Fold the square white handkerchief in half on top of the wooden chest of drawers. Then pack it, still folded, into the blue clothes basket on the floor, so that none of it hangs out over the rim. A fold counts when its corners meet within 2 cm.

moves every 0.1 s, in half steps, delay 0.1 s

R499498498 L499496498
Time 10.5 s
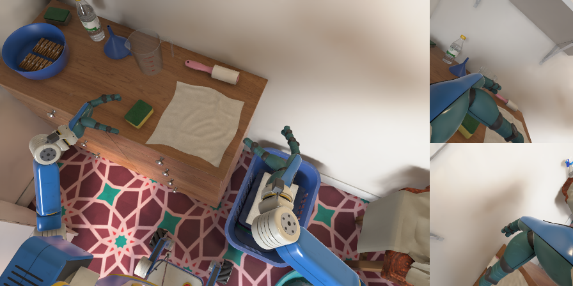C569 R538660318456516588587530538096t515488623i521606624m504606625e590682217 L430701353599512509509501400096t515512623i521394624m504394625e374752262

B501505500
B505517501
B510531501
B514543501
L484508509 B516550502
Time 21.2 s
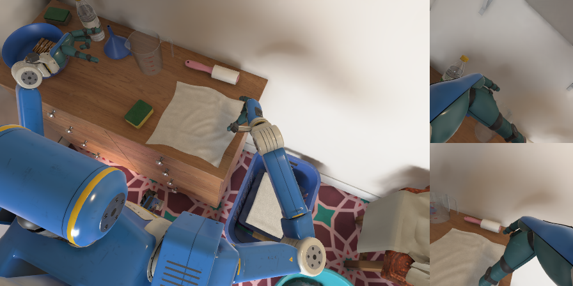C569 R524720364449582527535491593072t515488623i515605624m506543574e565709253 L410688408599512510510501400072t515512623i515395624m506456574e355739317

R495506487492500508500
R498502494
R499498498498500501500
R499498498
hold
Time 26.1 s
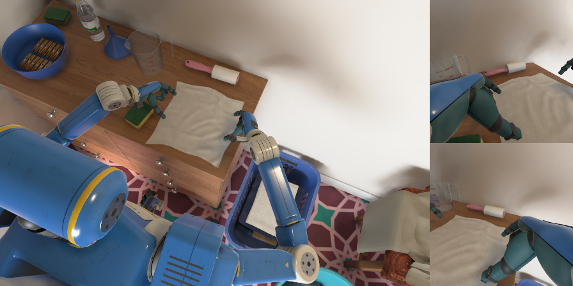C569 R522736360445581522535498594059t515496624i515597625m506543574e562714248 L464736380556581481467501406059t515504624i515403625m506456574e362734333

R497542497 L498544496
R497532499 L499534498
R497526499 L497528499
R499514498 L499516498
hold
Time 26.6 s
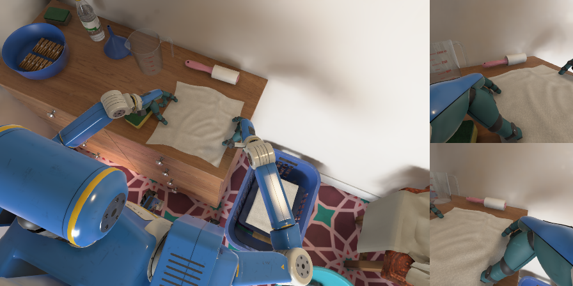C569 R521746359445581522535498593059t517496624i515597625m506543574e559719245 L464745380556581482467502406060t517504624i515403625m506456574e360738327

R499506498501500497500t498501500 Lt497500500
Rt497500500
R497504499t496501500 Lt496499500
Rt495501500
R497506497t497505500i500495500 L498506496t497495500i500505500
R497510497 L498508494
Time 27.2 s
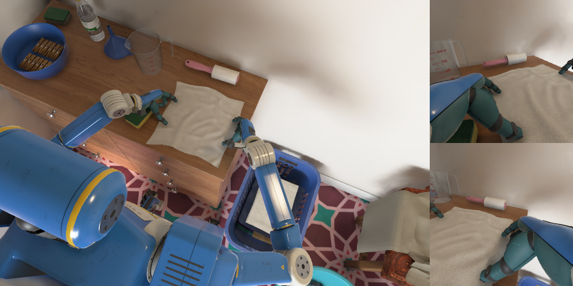C569 R521746359445581522535498594059t518496625i515597625m506543574e559719245 L464746380556581481467501406059t518504625i515403625m506456574e360737327

R498510494i500495500 L500510494i500505500
R495510493t497506500i499495500 L500510494t497495500i499505500
R495510493t497506500i500495500 L500510494t497494500i499506500
R495510493t497506500i500495500 L499510492
R497510493t497507500i500494500 L499510492t497494500i500506500
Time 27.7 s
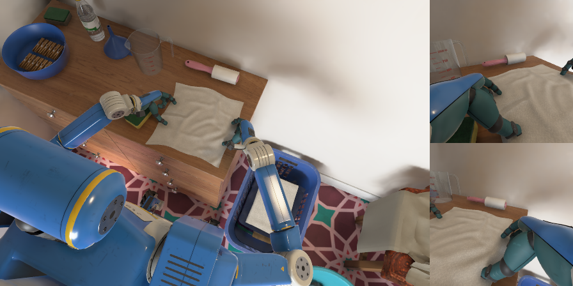C569 R521746358445581522535498594052t518500624i515591625m506543574e559719244 L463746379556581481467501406052t518500624i515409625m506456574e360738326

R495510493t497507500i500494500 L499510492t497494500i500506500
R496510495t497507500i500494500 L500510494t497494500i500506500
R496510495t496507500i499494500 L500510494t497494500i500506500
R496510495t496507500i499494500 L500510494t497494500i500506500
R495510493i499494500 L500510494t497494500i499506500
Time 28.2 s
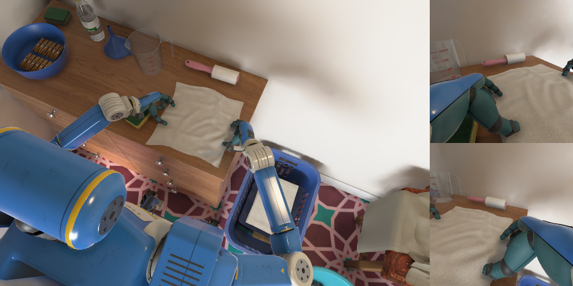C569 R520746357445581522535498594043t518505624i516585625m506543574e559719243 L462745377556581481467501406044t518494624i516415625m506456574e359738325

R497510493t497506500 L500510494t497494500i499506500
R497512493t497506500i500495500 L500510494i499506500
Rt497506500i500495500 L499512492t497494500
R496510495 L499512492t497500500
R495510493t497505501i500495500 L500512494i500505500
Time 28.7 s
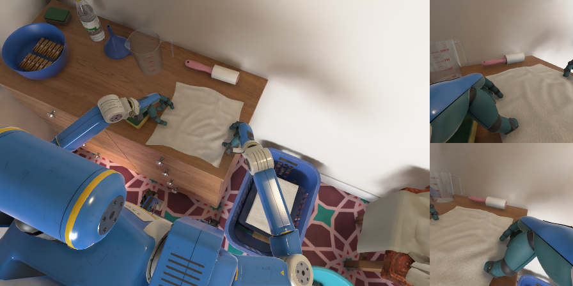C569 R520746355446581523535497594037t518510624i515581625m506543574e559719242 L462745376557580482467502406037t518490624i515419625m506456574e358738324

R495510493t497505501i500495500 L500512494
R497512493i500495500 L499512492i500505500
R495512493t497504500i500495500 L498512490t498485499i501514498m500500499
R495512493t496504500i499495500 L498512490t500470494i503530493m500500497
R495512493t496504500 L499510492t501457487i505541485
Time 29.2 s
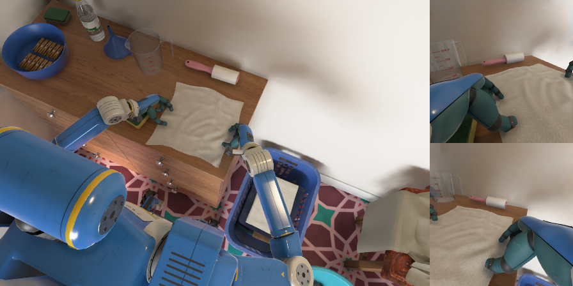C569 R519746354446581523535498594028t519516625i516576626m506543574e559718240 L461746374557580482467502406027t519483624i516428625m506456574e358738323

R495512493t496504500i499495500 L498508496t500460485i504533485m500500497
R495512493t497504500i500494500 L498502496t500474489i503520490m500500497
R494512492t497504500 L498500494i503518491m500500497
Rt497504500i500492500 Lt496510506i497488507m500500504
Rt497504500i500492499 Lt496509505i497490505
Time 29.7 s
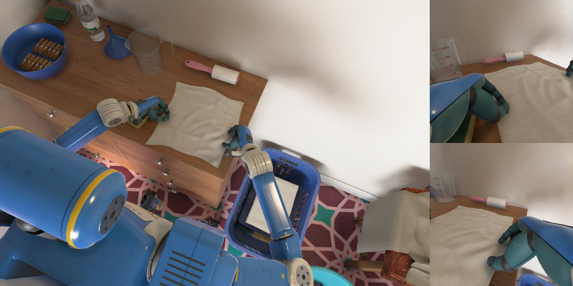C569 R519745353446581523535497594022t518521625i516573626m506543574e559718239 L461747373556581482467502405000t519457619i518448620m506456569e357739321

Rt497504500i500492499 Lt496506504i498492504
Rt497505500i500491499 Lt497501502i499497502
hold
R499500503500500500500t497505500i500495500 L499500503500500500500t497499502i500500502
Rt497506500i500494500 Lt497498501i500501501
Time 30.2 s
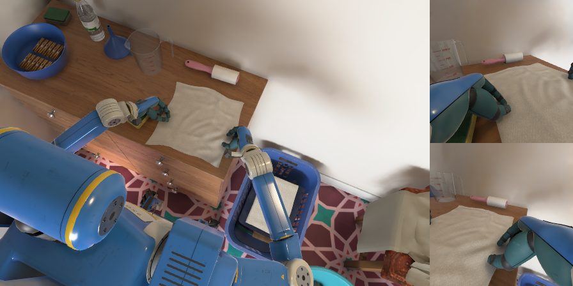C569 R519745352445581523535497594015t518524625i516564626m506543574e559718239 L461746373557581482467502406000t518460624i516444624m506456574e357739322

Rt497507500i500494500 Lt497497501i500502501
Rt497507500i500494500 Lt497494500i500505500
Rt497507499i500494500
Rt497508499i501494500 L501504502t497494499i501506499
Rt497508499i501494499 Lt497495499i500503499
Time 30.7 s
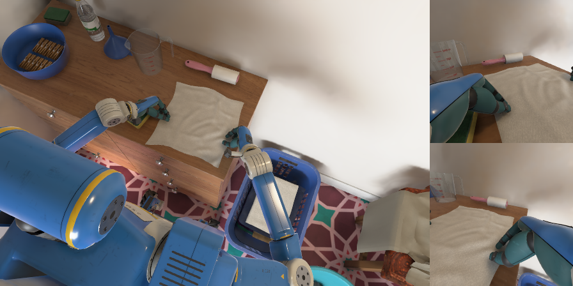C569 R518745352445580523535498594004t518531625i516556626m506543574e559718239 L461745373557580482467502406000t518458626i516446626m506456574e357739322

Ri501493498 Lt497498498
Rt498506499i501494498
Rt498506499
Ri500498500 Lt501473487i505525488m500500499
Rt498506500 Lt501471487i505526487m500500497
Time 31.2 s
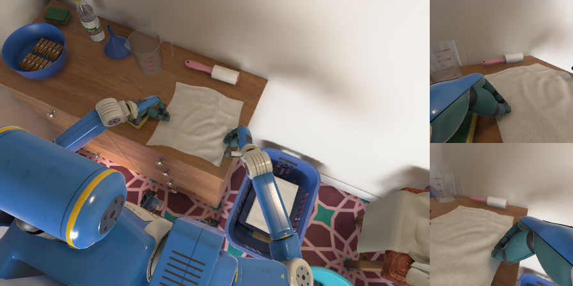C569 R519745352445580523535497594000t517537625i517549625m506543574e559718239 L461745373557580482467502406000t517460625i517449626m506456574e357739322

Lt500477490i504520491
Rt498507499 Lt501473487i505523488m500500497
Rt498509499i500501500 Lt500480491i504517492m500500497
Lt499487494i503511495m500500497
Rt499512496i502491497 Lt498486495i502510496m500500497
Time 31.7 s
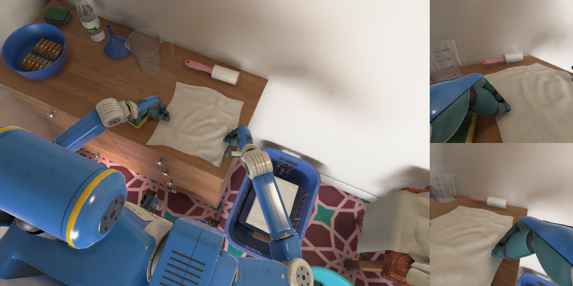C569 R519745352445580523535497594000t518540626i517552626m506543574e559718239 L461745373557580482467502406000t518458625i517449625m506456570e357739322

R501490502t498500499i500499500 L501490502t497497499i500499500m500500499
R502476504497498499500t497472502i498526503 L502476504499498503500t496526503i497472503m500500503
R508470518t498451499i498547500 L505472517499496503500t498551500i498454501m500500506
R512476534499498498500t499451497i499549497 L509476531t499553498i499450497
R513486542i500532495 L510486535m500500502
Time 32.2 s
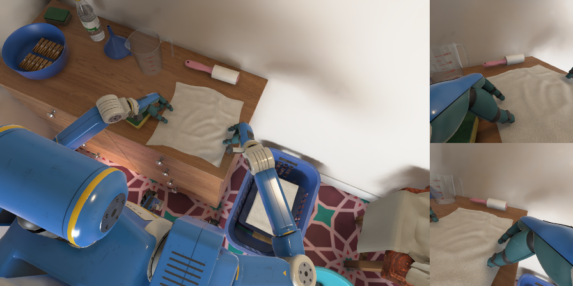C569 R520742355445581521534498594038t515510628i515584629m506543574e560717241 L462742375556581483469501405038t515489628i515415629m506456572e358738324

R514494538500498500500 L509494533i500487496m500500501
R509498522 L506498519t500504499
Lm500500501
Li500497499
hold
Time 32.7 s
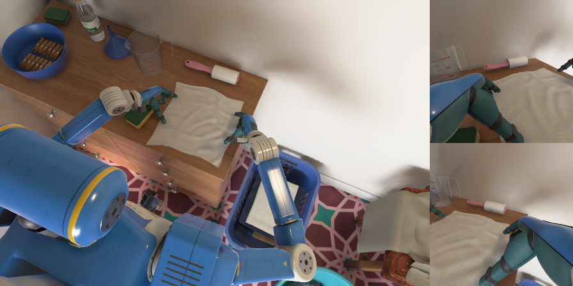C569 R522741361445581521533499594071t515488623i515606624m506543574e561716248 L464741381556581483469501405070t515512623i515398625m506456574e362737329

hold
hold
hold
L499500498
hold
hold
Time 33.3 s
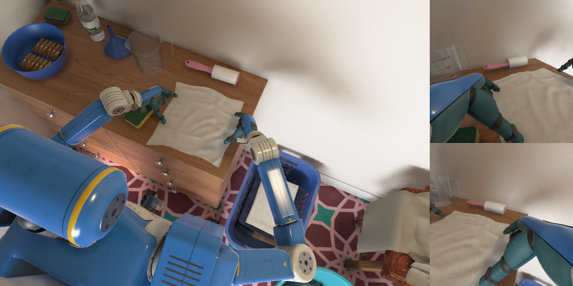C569 R522741361445581521533498594071t515488623i515606624m506543574e561716248 L464741381556581483469501405071t515512623i515396624m506456574e362737329

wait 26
R498510501 L497510499
R498522501498500501500 L498522501498502501500
R499530498498498501500 L500530500
R499528498498498501500 L499526498
R499518498 L499516498
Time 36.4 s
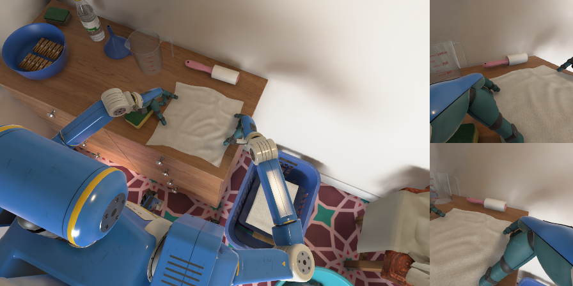C569 R522745361445581520533499594071t515488623i515606624m506543574e560718248 L464745381555581481468500405071t515512623i515395624m506456574e361738328

L497510499498500501500
Rt498500500
L500510500t496500500
Rt497500500 Li498499500
R497508499t498505501i499489502 L499510498t497495501i499505501
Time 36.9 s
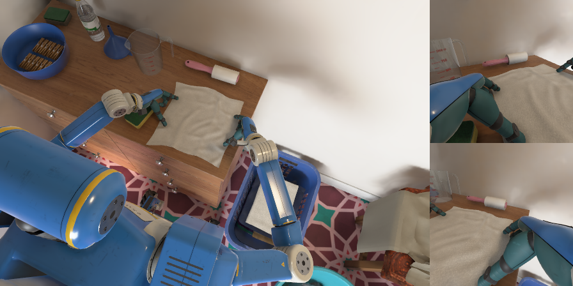C569 R522746361444581520533499595072t517488623i516607623m506543574e560718248 L464746381556581481468500405072t518513623i517395624m506456574e361738327

R497510497497498499500 L498510496499502503500i499504501
R498510494t498506501i499489502 L498510494i499511502
R497510493t498506501i499491501 L499510492
R496510491t498507501i499491501 L499510492t496491501i498511501
R496510491i499491501 L499510492496500502500i498509501
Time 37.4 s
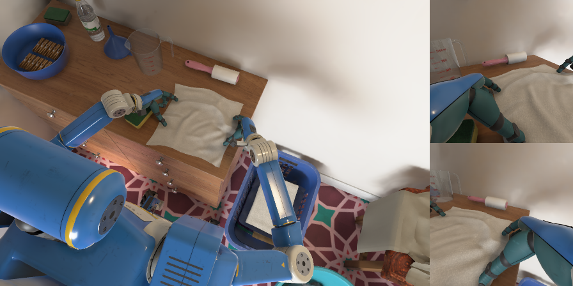C569 R522746360445581519532499595065t517491623i517600625m506543574e560718247 L463746380556581481467501406067t518510624i517399625m506456574e361738327

R496510491i499491501 L497510493t497492501i498509501
R497510493 L497510493t497492501i498510501
R496510491i498491501 L497510493t497492501
R496510491 L496510491
R494512492t497497499i499493500 Li499509501
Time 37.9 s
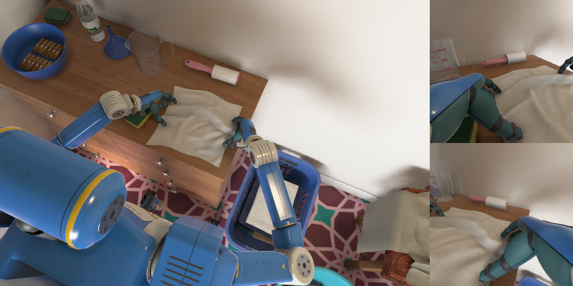C569 R522746359445581519532499595058t518495625i517595625m506543574e560718246 L463746379556581480467500406059t518504624i517404625m506456574e360738326

R494512492 L499512492t498494500
R494510490t497507501i499491501 L499512492
R495510489t498527501i500475500m500500498 L498512490t497494500
R496510491t499544497i501459495m500500497 L498510490t497493500
R497512493t499547494i502456491m500500497 L498512490t497493500i498507500
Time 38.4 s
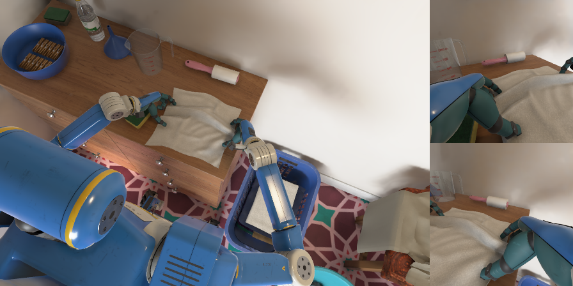C569 R521746357445581519532499595044t519504626i517583626m506543573e560718245 L462746377556581480467500406053t518499624i517406625m506456574e359738326

R497512493t499541487i503464486m500500497 L499512492t497494500i498502500
R500508494t499536483i505472486m500500497 L499512492t497494500
R500506494t499527486i503478489m500500497 L499512492t497494500
R500504494m500500497 L499512492t498494500
R499506492t499528486i504478489m500500497 L499512492t498494500
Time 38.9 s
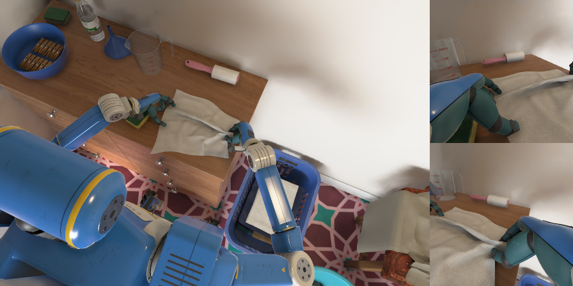C569 R520747356444581519532500595000t521536622i518550620m506543568e560718243 L462746376556581480467499406048t518493624i517405625m506456574e359738325

R499506492t499530485i504476487m500500497 L498512490
R496506491t500531484i505475486m500500497 L498512490t497494500
R496508491t500532483i505474485 L498512490
R498508490t500534482i505473484m500501498 L499512492
R499508492i506473484 L501512491t497496501
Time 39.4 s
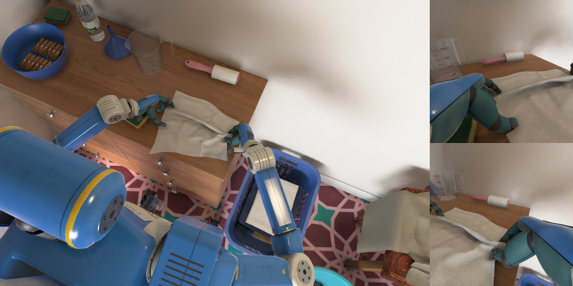C569 R520746355445581519532500595000t520535623i518550621m506544564e560718242 L461746374556581480467499406042t518488624i516405625m506456574e358738324

R499508492i506472483 L501512491
R496508491t501536481i506472483m500501499 L501512491
R498510490i506472483 L501514491t497499500
R498510490t500538480i506472482 L500514489t497497499i499511501
R499510492i506471482 L500514489t499481496i501528500m500500497
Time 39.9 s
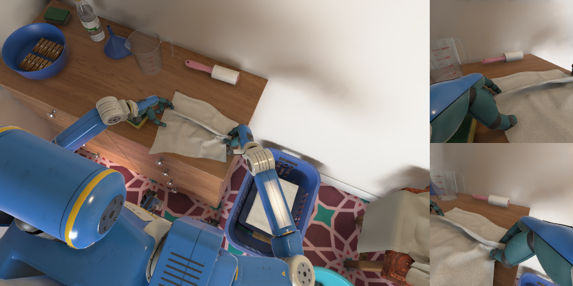C569 R519746353444581519532500595000t520534623i518548622m506545563e560717241 L461746373556581480467499406037t518483624i516405625m506456574e357738323

R498510490 L500514489t500466490i502544495
R498512490t501539479 L498514490499498503500t501463487i503547490m500500497
R496512491500502500500t501541479i507471481 L497514488499498503500t502469487i503540486m500500497
R496512491 L498510490t502479491i503524488m500500497
R496510491499502498500i507471480 L497508493m500500497
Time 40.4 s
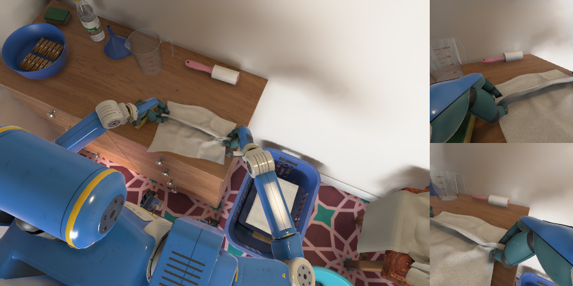C569 R519746352444581520533499595000t520533624i518547622m506545563e560717239 L461746371556581482468501405000t517454617i516441622m506456570e357739320

R496508491t501542478i507470480 L497508493498498501500t503479490i505525488m500500497
R498506494499502498500 L498506494t503478489i505527487m500500497
R498502496i507469480 L498504496t503477488i506529486m500500497
R499500498i507469479 L501500497499500503500t503477487i506530485m500500497
R499498498502500499500i507469479 Lt503476487i506531484m500500497
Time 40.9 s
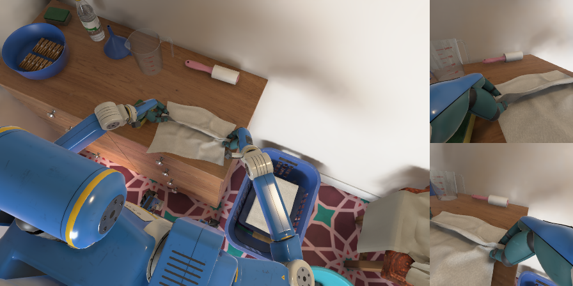C569 R518746351445581521534499594000t520533625i518547623m506545563e559718238 L460746370557581483469502405000t517451619i516439623m506456566e356739319

Rt501543477i507469479 Lt503475486i506532483m500499498
L499502498
Lt503475485i507533482m500499499
Rt500541480i506472482
Ri507471481
Rt501544477i507468478
hold
Rt502545476
Ri508467478
hold
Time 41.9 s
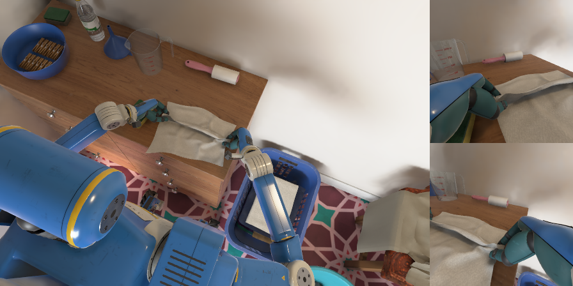C569 R518746350445581521534498594000t520532625i518546623m506545563e559718237 L460746370556581483469501405000t517450619i516439624m507455562e357739319

Ri508467477
Rt502546476i508467477
Rt502547475
Lt503480488i506530485m500500501
Ri508466476 L499500498t499503501i502510497m500500503
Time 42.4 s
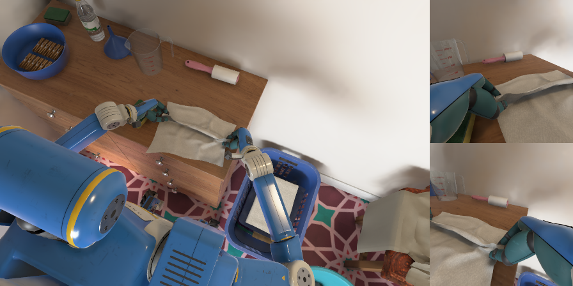C569 R519746350445581521534498594000t520532625i518546624m506545563e559718237 L460746370556581483469502405000t517450619i516439624m507455563e357739319

L498496496t498535506i500482502m500501506
L497492493t498548505i499470501m500501509
L495486489t498547503i499465501
L494486485t499532498i500481499m500500506
L495486487t500511499i500495500
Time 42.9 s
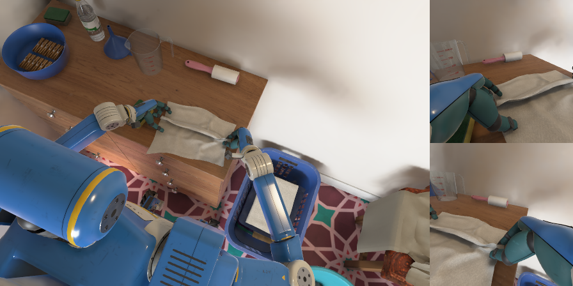C569 R519746351445581521534498594000t519533625i517547624m506545563e559718237 L460744369556581483469501405048t515495625i515409626m507456572e356739319

L495490487t500500499i500501500
L495496489t500496500
L496498491
L497498493
hold
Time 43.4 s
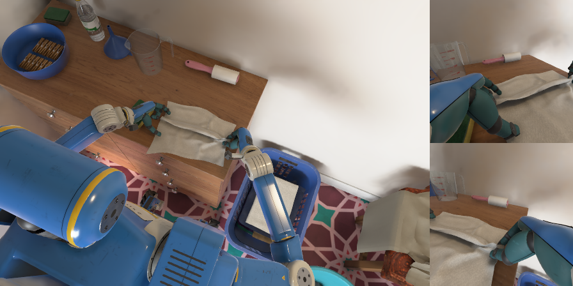C569 R519746351445581521534498594000t519533625i517547624m506545563e559718237 L459743366556581483469501405052t515499624i515408625m507456574e355739318

hold
hold
L499508498t500494501i500504501
L499516498t501481500i501517500m500501498
L499520498t500491501i500507501m500501500
L499518498t501479498i501520498m500500498
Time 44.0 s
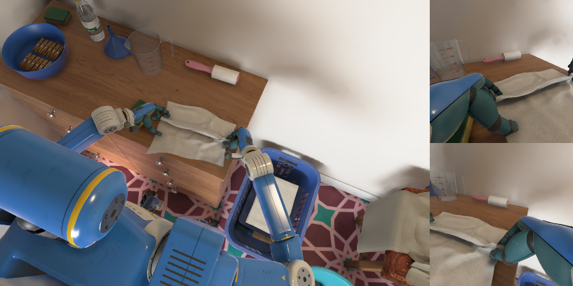C569 R519746351445581521534498594000t519533625i517547624m506545563e559718237 L459745366556581482469501405037t516489625i516417626m507456573e355740316

L497516499t498508500i499493500m500500501
Lt497510500i499491499
Lt495516499i498486499
Lt494515499i498486499
Lt493513499i499490499
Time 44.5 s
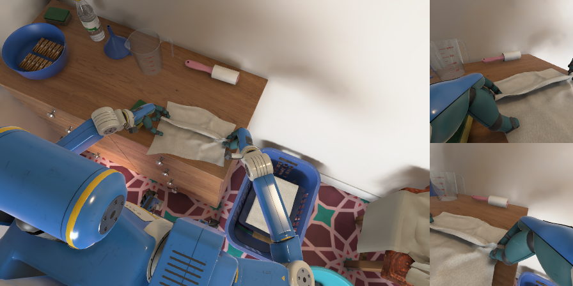C569 R518746350445581521534498594000t519533625i517547624m506545563e559718237 L459746366557581483469502405041t520491624i516414625m507457574e354740315

Lt493505500i499498500
L498512496t495498500i500504500
L500512494t495496500i499506500
L498512490i499507500
L498512490t495496500i499507500
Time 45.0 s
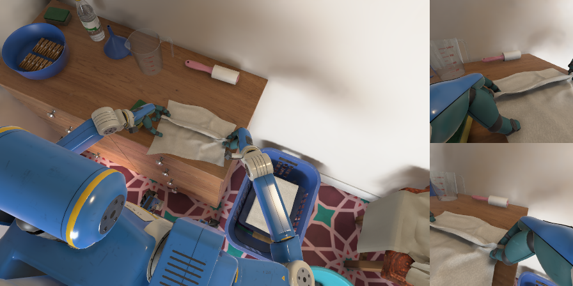C569 R518746350445581521534498594000t519533625i517547624m506545563e559718237 L458746365556581483469501405045t520493624i516410625m507457574e354740315

L498512490t496496500
L501512491t495496500i499507501
L500512489t496496500i500507501
L500512489
L500514489t496497500i500505500
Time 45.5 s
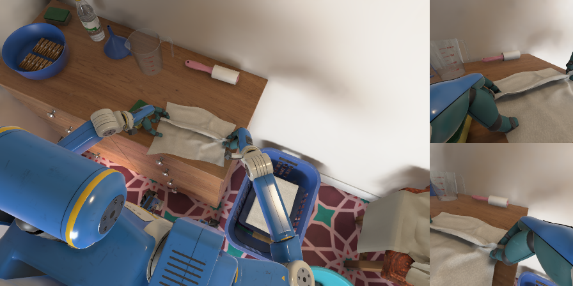C569 R518746350445581521534498594000t519533625i517547624m506545563e559718237 L458745364557581483469502405038t519488624i516413626m507457574e354740314

L501514491t496497500
L500512489
L500512489t496498500i499504500
L500512489t496498500i499505500
L500512489t496498500
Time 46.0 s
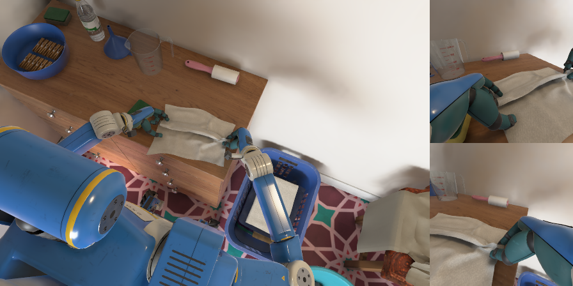C569 R518746350445581521534498594000t519533625i517547624m506545563e559718237 L458745362556581483469502405032t519482624i516415626m507457574e353740313

L500512489
L500512489t497499501
L501512491t497499501
L501512491i499499500
L501514491t497499501
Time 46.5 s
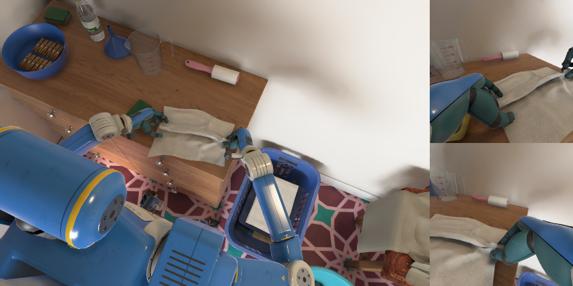C569 R518746350445581521534498594000t519533625i517547624m506545563e559718237 L457745361557581483469502405025t518476624i516417626m507457574e353740312

L500514489t497499501
L501512491t497499501
L501512493t497499501i500499500
L501508493t497499500
L502506495t497498500
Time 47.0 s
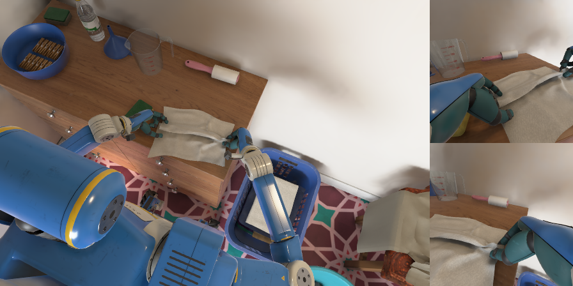C569 R518746350445581521534498594000t519533625i517547624m506545563e559718237 L457745359556581483469502405021t518470624i515412626m507457574e353740311

L503504497t497498500i499500500
L502502499
L502502499
L502502499t498499500
Lt498498500i500499500
hold
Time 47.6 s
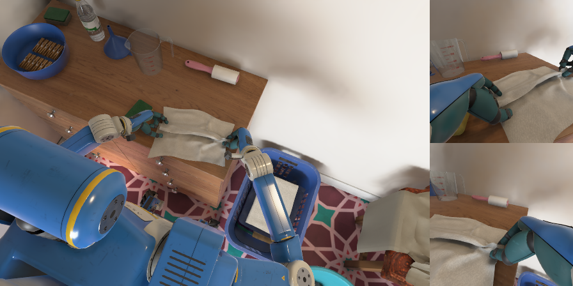C569 R518746350445581521534498594000t519533625i517547624m506545563e559718237 L457745359556581482469501405019t517468624i514412625m507457574e353740311

Lt499493497i501511500m500500499
L501502502t499490497i501515500
L501504508498500501500t499507501i501504501
L504506514t499535504i500485501m500500501
L505506522498502501500t500546502i500474498
L505508528t499543498i500474496
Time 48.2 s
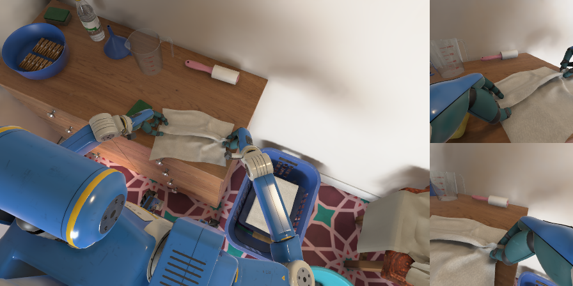C569 R518746350445581521534498594000t519533625i517547624m506545563e559718237 L458745360556581482469501405018t517470625i516417627m507457573e354740312

L505508528t495538491i500488497
L506504530t494526490
L505504528t495517492i499497499
L504502524t498501499
L501502517t500490505
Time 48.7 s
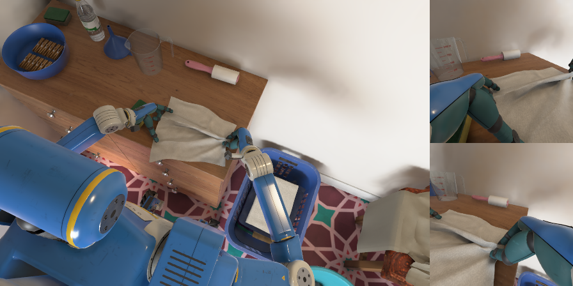C569 R518746350445581521534498594000t519533625i517547624m506545563e559718237 L460746367556581481468500405084t514524618i516393623m507457574e356740317

L500502511t501487506i498500500
L500502506t501489505i498501500
Lt500491503
Lt498492502i498501500
Lt498494502i498500500
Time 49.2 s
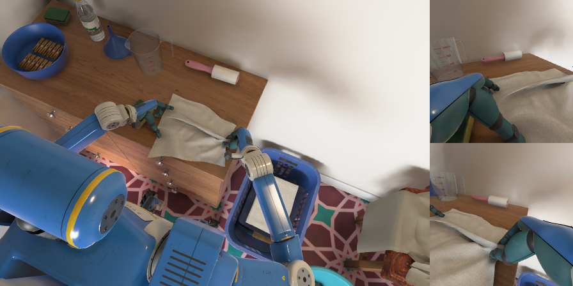C569 R518746350445581521534498594000t519533625i517547624m506545563e559718237 L460746369556581481468500405074t517514622i516394623m507457574e356739319

Lt497495502i498500500
hold
Lt496496501
Li499501500
L497504499504496500500
L493500499510492498500t496497500
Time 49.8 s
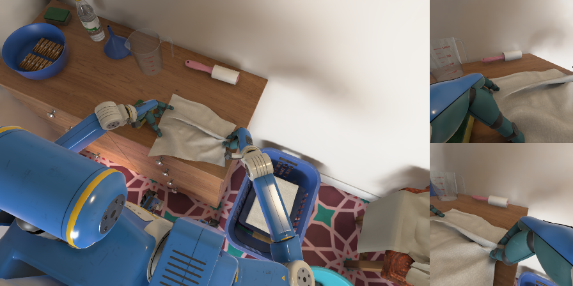C569 R518746350445581521534498594000t519533625i517547624m506545563e559718237 L460746369556581481468500405071t517511623i515394623m507457574e356739319

L490498496512490497500t495497501
L486498493512490497500i500497499
L485500491509494496500t494498500
L485500491t492499500i501497499
L490498496503500501500t491502499
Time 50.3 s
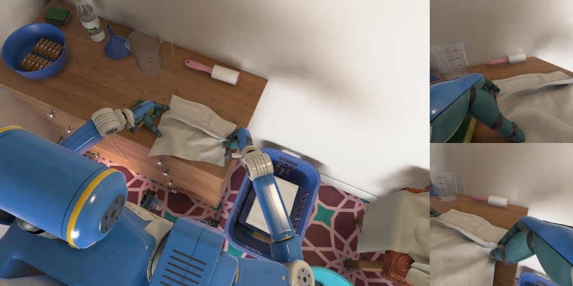C569 R518746350445581521534498594000t519533625i517547624m506545563e559718237 L458745369559580490474507404067t519508624i514397624m507457574e355741313

L495492498501502502500
L503486501496504502500t492503498
L510484502493508503500i500497499
L513486505491508504500t500502499
L513490505493508503500t505502500e508488540
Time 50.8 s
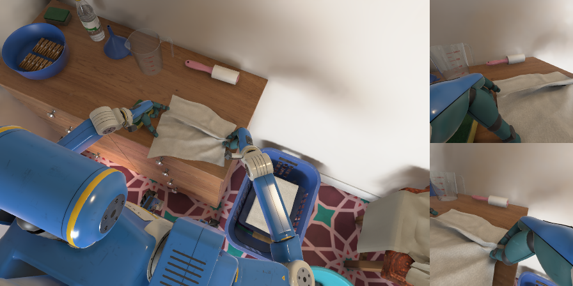C569 R518746350445581521534498594000t519533625i517547624m506545563e559718237 L458743368557581487472505404069t509511623i515397625m507457574e355740316

L508494503494504502500
L503496501t504500501
hold
L500496500
Lt501500500
